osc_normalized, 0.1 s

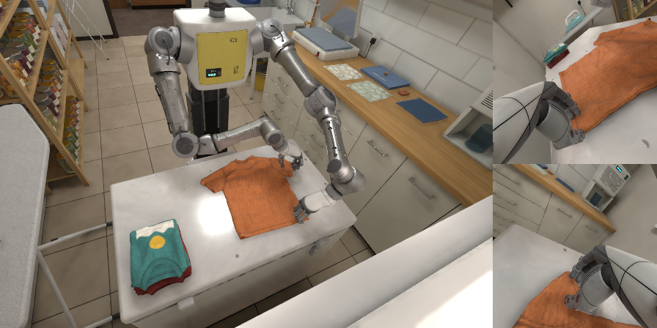R 505 183 37, 1 3 -100, 34 94 3, 33, tips 15 26 134, 25 75 135, 7 75 135, -11 76 132. L 750 106 33, 0 -3 -100, 8 100 -3, 27, tips 15 -29 134, 25 -72 135, 7 -72 135, -11 -73 131. Base. Camera 1050 -355 829, -58 33 -74, 41 91 9

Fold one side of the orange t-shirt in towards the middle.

[0.000, 0.002, -0.016, 0.000, 0.000, 0.000, 0.37, 0.000, 0.000, 0.000, 0.000, 0.000, 0.000, 0.000, 0.000, 0.000, 0.000, 0.000, 0.000, 0.002, 0.001, -0.012, 0.000, 0.000, 0.000, 0.47, 0.000, 0.000, 0.000, 0.000, 0.000, 0.000, 0.000, 0.000, 0.000, 0.000, 0.000, 0.000, 0.000, 0.000, 0.000]
